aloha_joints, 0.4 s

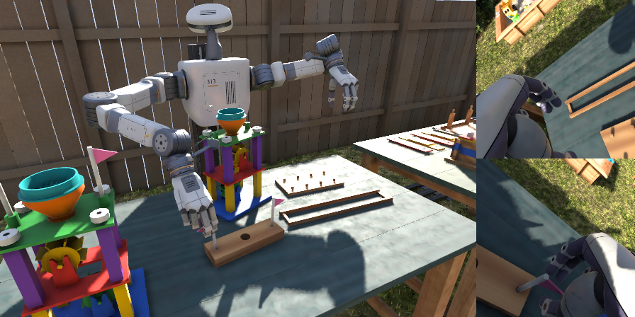R joints 86 46 -95 79 72 -49 36, 694 -263 111, -2 6 -100, 99 11 -1, 26, tips 15 26 124, 24 68 125, 6 67 125, -10 40 66, -21 39 59. L joints 123 77 -102 123 81 -78 48, 480 320 302, 0 0 -100, -100 0 0, 60, tips 15 -9 124, 24 -84 125, 6 -84 125, -10 -40 66, -22 -40 59. Torso joints 589. Base. Camera 1243 -389 529, -85 34 -40, 39 92 -4
[2.153, 1.344, -1.777, 2.155, 1.408, -1.357, 0.834, 0.63, 0.015, -0.009, 0.124, 0.024, -0.084, 0.125, 0.006, -0.084, 0.125, -0.010, -0.040, 0.066, -0.022, -0.040, 0.059, 1.503, 0.808, -1.654, 1.380, 1.254, -0.855, 0.620, 0.27, 0.015, 0.026, 0.124, 0.024, 0.068, 0.125, 0.006, 0.067, 0.125, -0.010, 0.040, 0.066, -0.021, 0.039, 0.059, 0.589, 0.000, 0.000, 0.000]

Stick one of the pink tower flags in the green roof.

[2.153, 1.343, -1.777, 2.155, 1.408, -1.357, 0.834, 0.62, 0.015, -0.009, 0.124, 0.024, -0.085, 0.125, 0.006, -0.085, 0.125, -0.010, -0.040, 0.065, -0.021, -0.040, 0.059, 1.502, 0.809, -1.653, 1.381, 1.253, -0.854, 0.621, 0.18, 0.015, 0.030, 0.125, 0.024, 0.063, 0.126, 0.006, 0.062, 0.126, -0.010, 0.040, 0.067, -0.021, 0.039, 0.060, 0.589, 0.000, 0.000, 0.000]
